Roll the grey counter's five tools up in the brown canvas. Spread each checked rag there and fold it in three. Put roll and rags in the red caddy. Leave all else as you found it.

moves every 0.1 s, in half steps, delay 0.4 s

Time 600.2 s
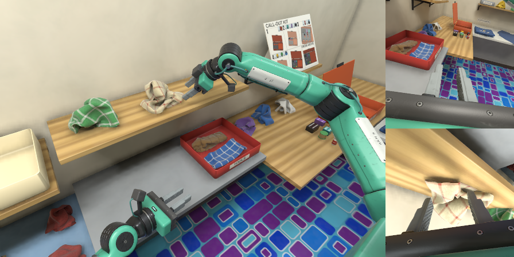C538 R493598433434570527485524404058e615589398 L495638347570517569570500429024e428652224

R501500498489506499500
R501498498495504502500
R503498499497502501500
R503498499
hold
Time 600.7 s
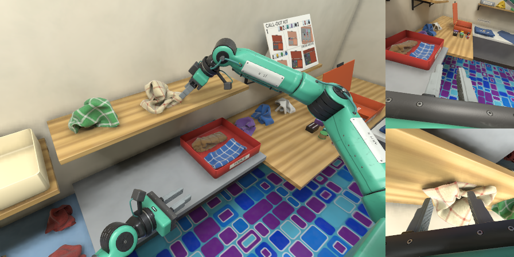C538 R491599433439577520471502404058e609588396 L495637347570517569570500429024e428652224

hold
hold
R500500500
R496504503
R494508506
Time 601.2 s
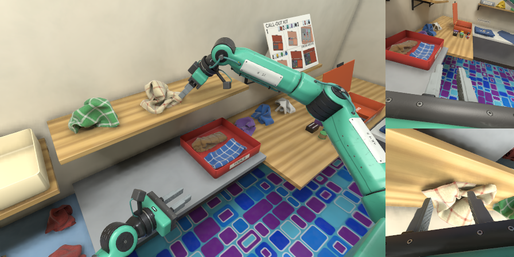C538 R491599433439577519470500405058e608588396 L495638347570517569570500429024e428652224

R491512509
R491514509502500501500
R492514507
R493514505
R494514503
R495512502
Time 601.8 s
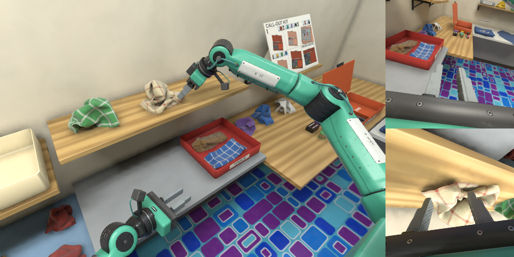C538 R489601434439577519470500405058e606589396 L495638347570517569570500429024e428652224

R497508501
R500506500
R500504500
hold
R503500499
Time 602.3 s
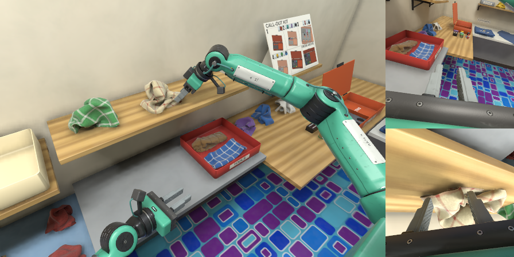C538 R486605436439577520470500405058e604591397 L495638347570517569570500429024e428652224

R503498499500500500488
hold
R504498497
hold
hold
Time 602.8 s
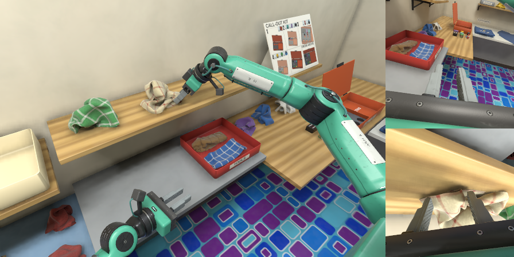C538 R486606436439577520470500405058e604592397 L495638347570517569570500429024e428652224

hold
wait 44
R503498499500500500490
R503498499500500500490
R503498499500500500497
hold
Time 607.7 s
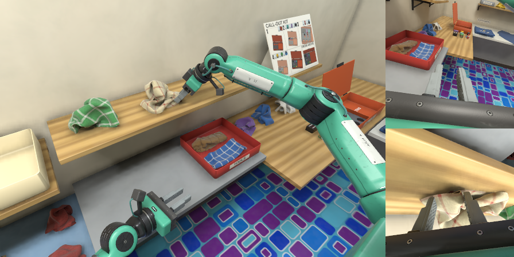C538 R486606436439577520470500405046e604592397 L495638347570517569570500429024e428652224

R504498497500500500490
hold
R503498499500500500497
hold
hold
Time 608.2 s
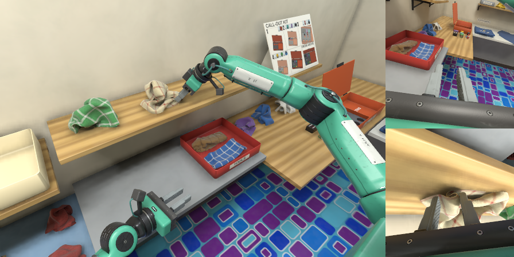C538 R486606437439577519470500405024e604592397 L495638347570517569570500429024e428652224

R504498497501500503490
hold
R503498499500500500500
hold
hold
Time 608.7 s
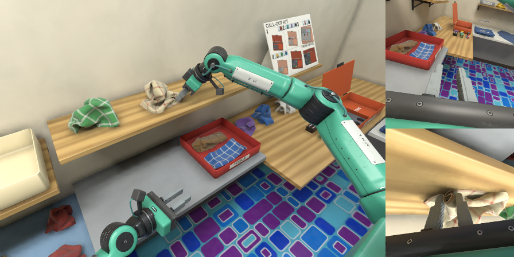C538 R486606436439576520470500405010e604592397 L495638347570517569570500429024e428652224

hold
R504498497500500500495
R503498499500500500495
R503498499
hold
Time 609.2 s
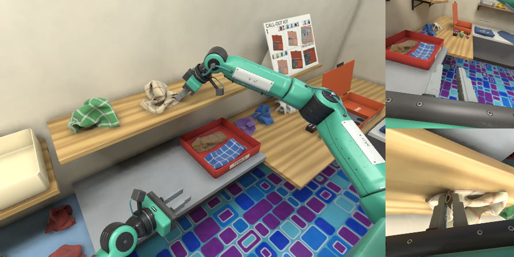C538 R486607436439577520470500405010e604592397 L495638347570517569570500429024e428652224

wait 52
R503496499
R504492497
R506486497
R506480497
R508474497
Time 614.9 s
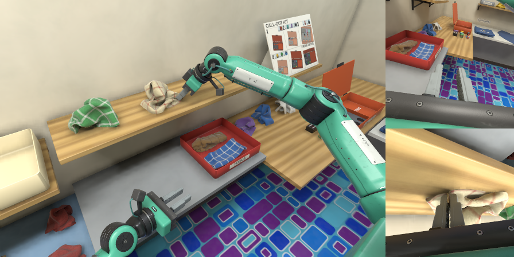C538 R486606436439577519470500405003e604592397 L495638347570517569570500429024e428652224

R509470496500502500500
R510466494499502502500
R508464493501502503500
R509460491503502504500
R509454487502502505500
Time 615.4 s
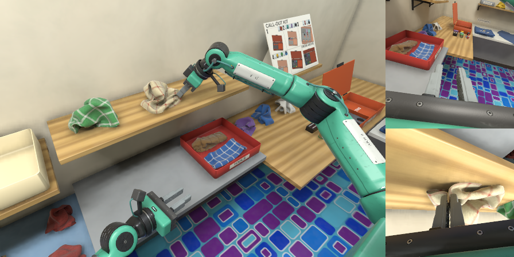C538 R487601436439577520470500405003e604589396 L495638347570517569570500429024e428652224

R511450483501504507500e507476490
R509448482503504508500
R509448482503504508500
R508450481503504508500
R507452483504504509500
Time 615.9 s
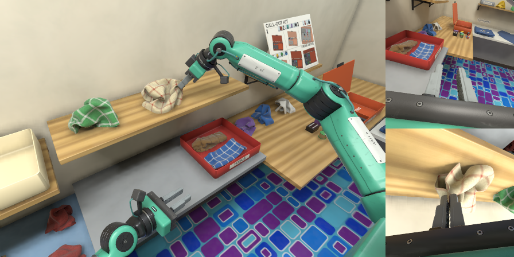C538 R488591434437574522468500405003e605586395 L495638347570517569570500429024e428652224

R508454484504504509500
R509456482503504511500
R508458484503504511500
R507464486504502509500
R504472488503502506500
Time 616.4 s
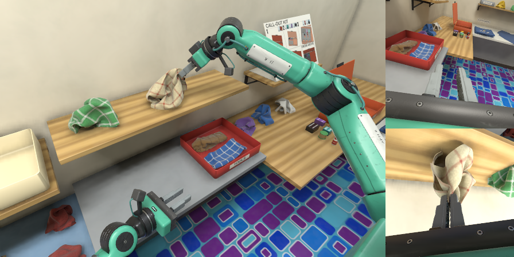C538 R490577429432568526464500407003e609580393 L495637347570517569570500429024e428652224

R504482493
R503488495501500503500
hold
hold
hold
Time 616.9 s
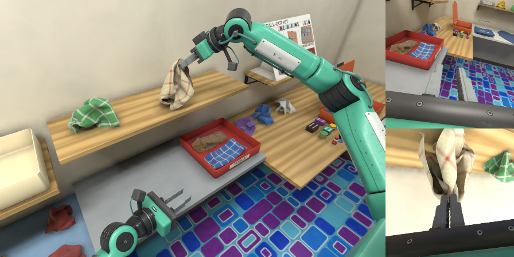C538 R491568426428562530461500408003e612576391 L495637347570517569570500429024e428653224

hold
hold
hold
hold
R504494497
